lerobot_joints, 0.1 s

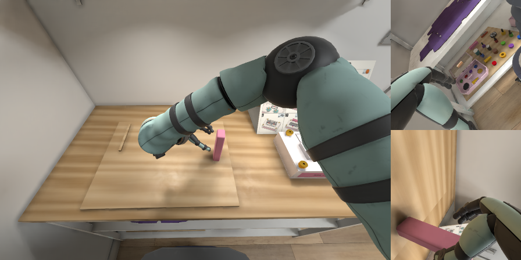R joints 123 12 -111 90 127 -128 132, 476 -43 918, -10 -76 -64, 99 -13 0, 60, tips 12 3 104, 17 76 106, 3 75 105. L joints -37 25 -17 82 39 9 -22, 70 332 469, 0 0 -100, -100 0 0, 81, tips 13 10 103, 18 -89 104, 3 -89 105. Torso joints 194. Base. Head 0 38. Camera 174 2 1311, 66 0 -75, 0 -100 0
{"right_j1.pos": 122.8, "right_j2.pos": 12.5, "right_j3.pos": -111.4, "right_j4.pos": 90.1, "right_j5.pos": 126.9, "right_j6.pos": -127.6, "right_j7.pos": 132.2, "right_grip.pos": 74, "right_thumb_x.pos": 12.3, "right_thumb_y.pos": 3.3, "right_thumb_z.pos": 104.4, "right_index_x.pos": 17.4, "right_index_y.pos": 75.5, "right_index_z.pos": 105.7, "right_middle_x.pos": 3.1, "right_middle_y.pos": 75.5, "right_middle_z.pos": 105.5, "left_j1.pos": -37.0, "left_j2.pos": 24.9, "left_j3.pos": -17.1, "left_j4.pos": 81.7, "left_j5.pos": 39.3, "left_j6.pos": 9.1, "left_j7.pos": -22.2, "left_grip.pos": 100, "left_thumb_x.pos": 12.7, "left_thumb_y.pos": 10.3, "left_thumb_z.pos": 103.3, "left_index_x.pos": 17.8, "left_index_y.pos": -89.0, "left_index_z.pos": 104.3, "left_middle_x.pos": 3.4, "left_middle_y.pos": -89.5, "left_middle_z.pos": 105.3, "t1.pos": 194.0, "forward.pos": 0.0, "left.pos": 0.0, "turn_left.pos": 0.0, "pan.pos": 0.0, "tilt.pos": 37.9}

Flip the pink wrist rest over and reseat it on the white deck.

{"right_j1.pos": 121.1, "right_j2.pos": 13.5, "right_j3.pos": -111.7, "right_j4.pos": 91.8, "right_j5.pos": 124.5, "right_j6.pos": -126.8, "right_j7.pos": 133.1, "right_grip.pos": 63, "right_thumb_x.pos": 12.3, "right_thumb_y.pos": 8.2, "right_thumb_z.pos": 104.4, "right_index_x.pos": 17.4, "right_index_y.pos": 72.5, "right_index_z.pos": 105.7, "right_middle_x.pos": 3.1, "right_middle_y.pos": 70.6, "right_middle_z.pos": 105.4, "left_j1.pos": -36.9, "left_j2.pos": 24.9, "left_j3.pos": -17.1, "left_j4.pos": 81.4, "left_j5.pos": 39.2, "left_j6.pos": 9.1, "left_j7.pos": -22.2, "left_grip.pos": 100, "left_thumb_x.pos": 12.7, "left_thumb_y.pos": 10.2, "left_thumb_z.pos": 103.3, "left_index_x.pos": 17.8, "left_index_y.pos": -89.0, "left_index_z.pos": 104.3, "left_middle_x.pos": 3.4, "left_middle_y.pos": -89.4, "left_middle_z.pos": 105.3, "t1.pos": 194.9, "forward.pos": 0.2, "left.pos": 0.0, "turn_left.pos": 0.0, "pan.pos": 0.0, "tilt.pos": 37.9}
